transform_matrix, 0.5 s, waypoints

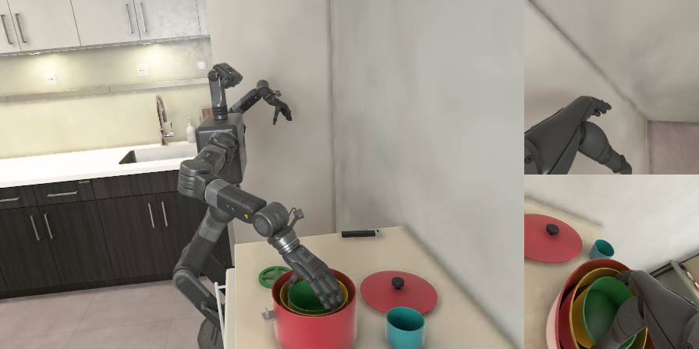R 298 -797 103, 0 0 -100, 83 -55 0, 96, tips 16 -20 119, 21 114 120, 4 114 122, -12 112 119, -28 104 102. L 244 547 272, 1 0 -100, -76 -65 0, 96, tips 15 12 123, 21 -106 124, 4 -106 125, -13 -107 122, -28 -104 102. Base. Camera 250 -1626 721, -6 94 -33, 100 4 -9
right matrix: 0.554 0.832 0.004 0.298 0.832 -0.554 0.001 -0.797 0.003 0.003 -1.000 0.103; gripper: 0.096; thumb: 0.016 -0.020 0.119; index: 0.021 0.114 0.120; middle: 0.004 0.114 0.122; ring: -0.012 0.112 0.119; little: -0.028 0.104 0.102
left matrix: 0.650 -0.760 0.006 0.244 -0.760 -0.650 -0.002 0.547 0.005 -0.003 -1.000 0.272; gripper: 0.096; thumb: 0.015 0.012 0.123; index: 0.021 -0.106 0.124; middle: 0.004 -0.106 0.125; ring: -0.013 -0.107 0.122; little: -0.028 -0.104 0.102
base: 0.000 0.000 0.000

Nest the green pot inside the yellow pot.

right matrix: 0.561 0.828 0.002 0.298 0.828 -0.561 -0.001 -0.796 0.000 0.002 -1.000 0.100; thumb: 0.016 -0.021 0.118; index: 0.021 0.115 0.119; middle: 0.004 0.115 0.121; ring: -0.012 0.113 0.118; little: -0.028 0.105 0.101
left matrix: 0.643 -0.766 0.007 0.244 -0.766 -0.643 -0.003 0.548 0.007 -0.003 -1.000 0.272
base: 0.001 0.000 0.000
